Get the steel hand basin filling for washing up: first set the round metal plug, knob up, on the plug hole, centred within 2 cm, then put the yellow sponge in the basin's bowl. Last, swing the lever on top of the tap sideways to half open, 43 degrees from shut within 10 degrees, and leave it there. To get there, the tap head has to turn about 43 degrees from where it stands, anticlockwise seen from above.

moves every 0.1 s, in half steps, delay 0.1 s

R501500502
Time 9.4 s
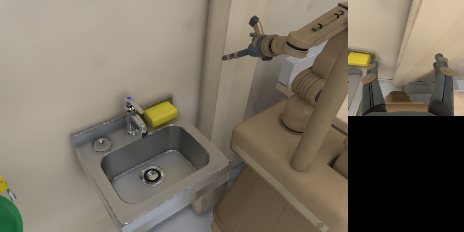C541 R555608463458546578577472557106t500437622i510562623m490562623e625571442

R490498489494500499500
R475494469486498497500
R459490450479496493500
R445488434473494491500
R436490428473490491500
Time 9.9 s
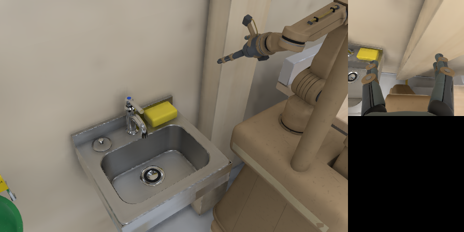C541 R548606454459557572575476562106t500437622i510562623m490562623e619568439

R432490427477486492500
R429490430481482495500
R426492434485478496500
R423494437488474499500
R421496438491472502500
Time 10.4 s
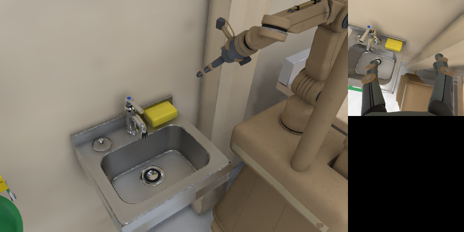C541 R530605435456570555565483574106t500437622i510562623m490562623e602567430

R418494440494470507500
R421490438496470509500
R423484437497470514500
R423482437496470515500
R426480435495470519500
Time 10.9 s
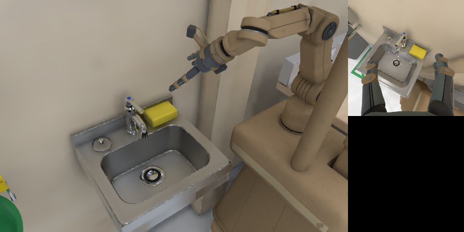C541 R508602416440570538544489589106t500437622i510562623m490562623e588571422

R428478436495472521500
R440478445495476521500
R455480458494482517500
R472486474495488511500
hold
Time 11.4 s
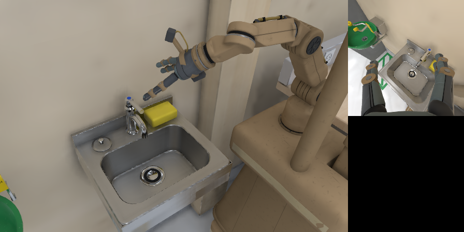C541 R490597399423560520524499597106t500437622i510562623m490562623e578577416

hold
hold
hold
hold
R500500506
hold
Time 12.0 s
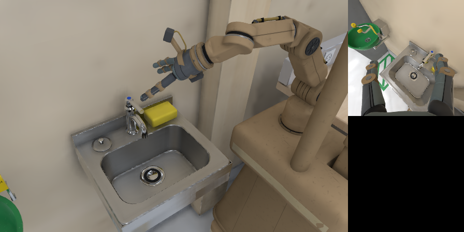C541 R488596398421559518522500598106t500437622i510562623m490562623e578577415

hold
hold
R501502504
R501512504e500514500
R501526504e500530500
R501538504e500538500
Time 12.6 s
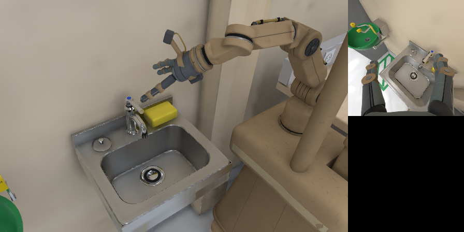C541 R488599398421558518522500598106t500437622i510562623m490562623e578578416

R501548504e502538500
R503548503e502538500
R503540503e500540500
R501538504e498542500
R501538504e498542500
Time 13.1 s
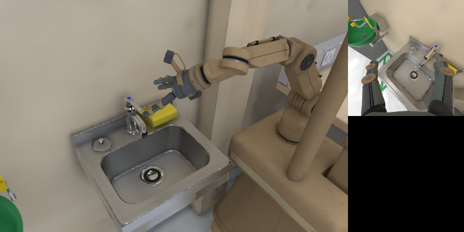C541 R489611398421558518522500598106t500437622i510562623m490562623e579588416

R501538502e498542500
R501538502e498540500
R501536504e498540500
R501538504e498540500
R501536504e498542500
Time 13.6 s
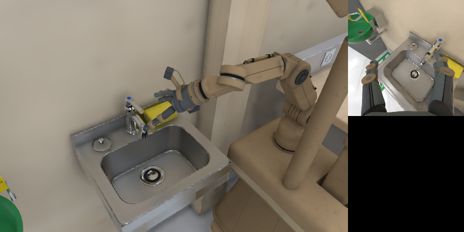C541 R489622399421558518522500598106t500437622i510562623m490562623e579599416

R501536502e499542498
R501540502e498540500
R501536502e498540500
R501524504e495542497
Re495528497
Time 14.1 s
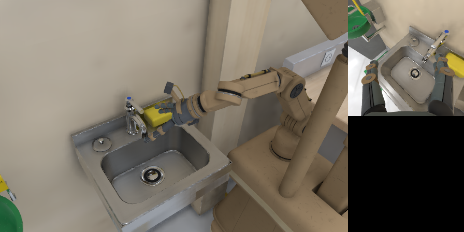C541 R489632398421558518522500598106t500437622i510562623m490562623e578610416

hold
hold
R500502502
hold
Rt500502500i500499500m500499500
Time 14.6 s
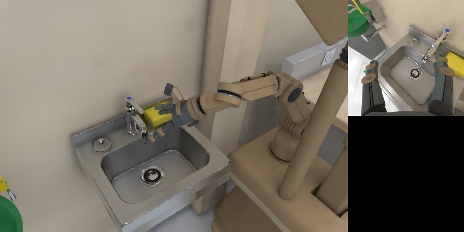C541 R488632398421558518522500598106t500437622i510562623m490562623e578613416

R493506504498492500500t500507500i500493500m500493500
R483514504496484499500t500512500i500488500m500488500
R470522503494476499500t500511500i500489500m500489500
R462526505492470498500t500508500
R457530506491468502500t500504501i500497501m500497501
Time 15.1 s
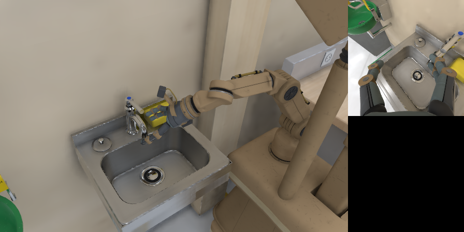C541 R483636398420560504508503600087t500449623i510550624m490550624e577613418

R458530504488472507500t500494500i500500499m500500499
R460528504487478511500t500499499i500497499m500497499
R462530505488482514500t500502499i500498499m500498499
R463530507490486516500t500505500
R465530508489490518500t500515501i500489501m500489501
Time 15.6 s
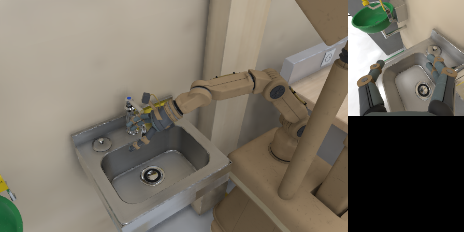C541 R473644398417553482486512598084t500449623i510547623m490547623e571616423

R467530506491496518500t500501500i500499500m500499500
R467530506493502519500t500498499i500502500m500502500
R471530509496508517500
R474528512500512516500
R479526509502514517500
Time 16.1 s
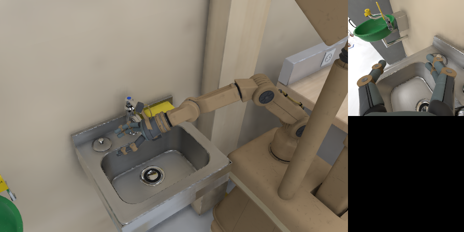C541 R463652400410537478482515597079t500453622i510546623m490546623e565621424

R481528512504518516500
R481530518509522513500
R482530520512526509500
R482530522512530509500
R479534526512532509500
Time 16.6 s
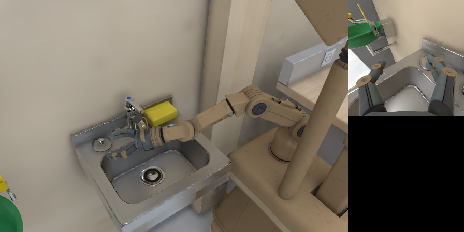C541 R456660404403525501502505600080t500452622i510547623m490547623e560628419

R478532529508528508500
R480526530504524507500
R485520525502518507500
R491514518501512504500
R497506514
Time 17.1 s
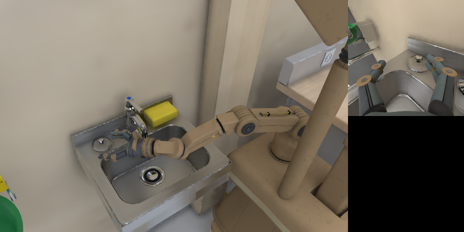C541 R450668411405518524524500597080t500452622i510547623m490547623e554643415

R500500506500502502500
R501500502500500502500
hold
hold
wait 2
R503498503
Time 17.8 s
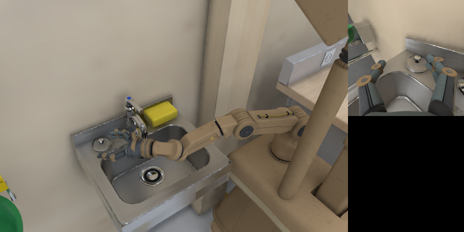C541 R450668412405517525525500597080t500452622i510547623m490547623e553646415

R505498503
hold
hold
R488510505505492505500t500499500i500501500m500501500
R475520508512484511500t500496500i500504500m500504500
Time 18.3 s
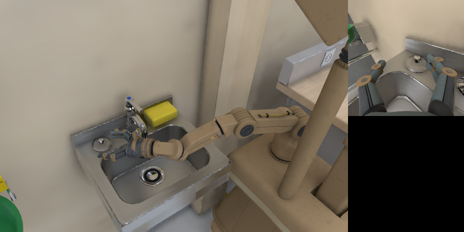C541 R450668412404516524525500597080t500452622i510547623m490547623e554645415

R473520508511482513500
R480518507510484511500
R486512505508486508500
R491510504504488507500
R493506504503492505500
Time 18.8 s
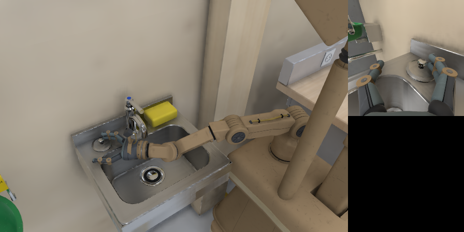C541 R443673413401505511510492599088t500448622i510550623m490550623e550656419

R497504505503494503500
R500502502
hold
hold
hold
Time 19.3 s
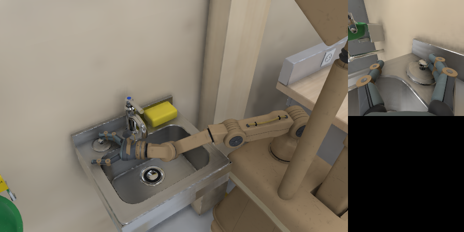C541 R442674413400503507507490599088t500448622i510550623m490551623e550662420

R506498500
R507498496
R506500493
R506500493500500498500
R506498491
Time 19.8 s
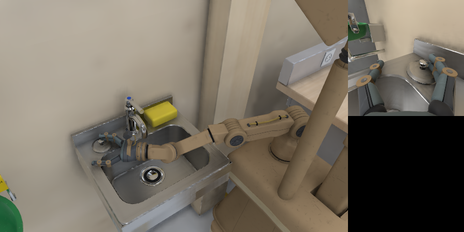C541 R442674411400503507507490599088t500448622i510550623m490551623e550661420

R507498489499500498500
R506498491
R508498494
R508498494500500498500
R506498493
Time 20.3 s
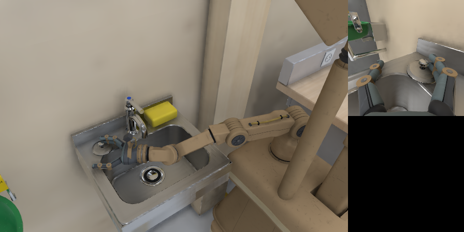C541 R443674408400505507507490599088t500448622i510550623m490551623e550659418

hold
R504500501
hold
hold
R502498509500502498500t500505500i500498500m500497500
R502498515499504498500t500511500i500492500m500492500
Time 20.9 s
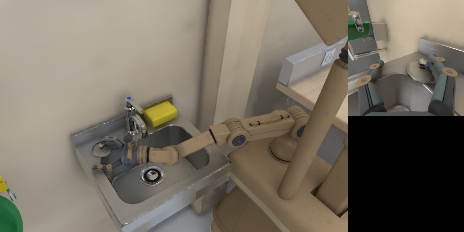C541 R444674407400505507507490599088t500448622i510550623m490551623e551658417

R504500517499504498500t500513500i500488500m500488500
R504500516500504498500t500509500i500488500m500488500
R503500513500506498500i500488500m500488500
R503498513t500503500i500488500m500488500
R503498513500504498500t500504500i500488500m500488500
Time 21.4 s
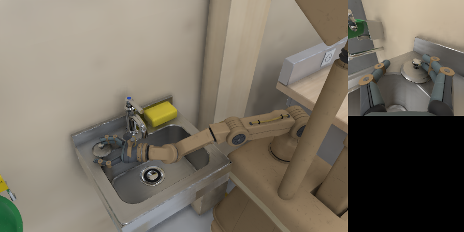C541 R444674411401508512511490599061t500461622i510537623m490537623e551658418

R503498511t500507500i500488500m500488500
R504500509499502498500t500508500i500488500m500488500
R504500509499504498500t500511500i500487500m500488500
R502500509t500512500i500494500m500492500
R502500509500502500500t500512500i500494500m500494500
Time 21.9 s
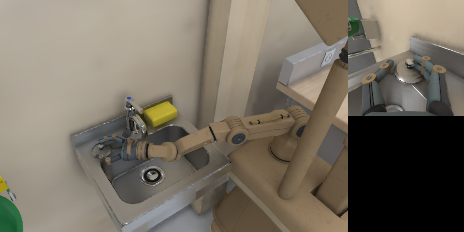C541 R444674413402510515514490599035t500471622i510520624m490520624e550658418

R504500509500502498500t500512500i500495500m500495500
R502500509500502498500t500501499i500496499m500497499
R502500509t500501498i500495498m500495498
R502500507500502500500t500501498i500495498
R502500507t500503498i500495498m500496498
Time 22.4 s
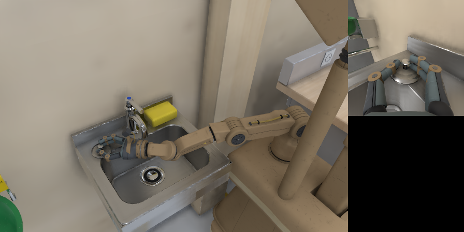C541 R443674415402510516515489598017t500482622i510514623m490513623e550658419

R503500505498502500500t500502499i500497499m500498499
Rt500503499
Rt500504499
Rt500506499i500495499m500496500
hold
Ri500494499m500495499
R503500505t500507498i500494498m500495498
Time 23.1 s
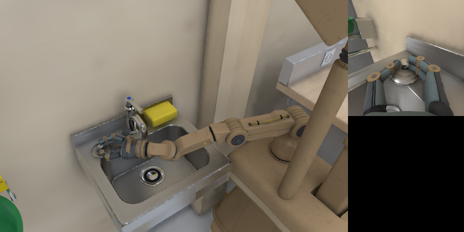C541 R443674415402511518517490598013t500482621i510510623m490510622e550659418

Ri500493498m500495498
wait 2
R506496501500500498500
R511492497499500496500
R520486487498502493500i500497499m500496499
R528480478497506489500t500504499i500498499
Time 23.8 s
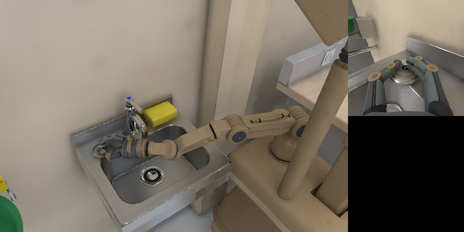C541 R445673414402513518517490598010t500483621i510507622m490509622e551655418

R535478468498508483500
R541482461497510479500
R546490458494512476500t500506498m500495498
R549498461492510473500i500497499
R554512475493504471500t500507498i500496499m500494498
